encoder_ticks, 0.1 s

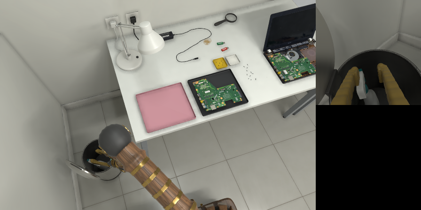R joints -29 72 109 159 53 -1, 813 538 364, 51 61 -61, 77 -64 1, 50. Camera 299 256 1980, 42 -14 -89, -31 -95 0
1722,2865,3291,3856,2656,2036,50

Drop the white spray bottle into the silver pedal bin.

1722,2826,3316,3852,2643,2042,53
